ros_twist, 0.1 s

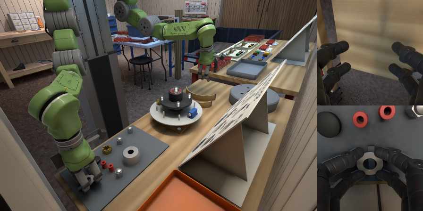R 455 -437 14, 0 0 -100, 100 -5 0, 13, tips 19 -15 146, 18 14 145, -18 16 145, -18 -16 145. L 474 316 91, 1 34 -94, -2 -94 -34, 60, tips 19 38 146, 18 -38 146, -18 -38 146, -18 38 147. Base. Camera 828 -533 450, -55 65 -53, 78 63 -5

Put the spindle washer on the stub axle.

right_twist: {linear: {x: 0.014, y: 0.043, z: 0.070}, angular: {x: 0.00, y: 0.00, z: 0.00}}
right_gripper: {position: 0.000}
right_thumb: {thumb_x: 0.000, thumb_y: 0.000, thumb_z: 0.000}
right_index: {index_x: 0.000, index_y: 0.000, index_z: 0.000}
right_middle: {middle_x: 0.000, middle_y: 0.000, middle_z: 0.000}
right_ring: {ring_x: 0.000, ring_y: 0.000, ring_z: 0.000}
left_twist: {linear: {x: 0.000, y: 0.000, z: 0.000}, angular: {x: 0.00, y: 0.00, z: 0.00}}
left_gripper: {position: 0.060}
left_thumb: {thumb_x: 0.000, thumb_y: 0.000, thumb_z: 0.000}
left_index: {index_x: 0.000, index_y: 0.000, index_z: 0.000}
left_middle: {middle_x: 0.000, middle_y: 0.000, middle_z: 0.000}
left_ring: {ring_x: 0.000, ring_y: 0.000, ring_z: 0.000}
cmd_vel: {linear: {x: 0.000, y: 0.000}, angular: {z: 0.00}}
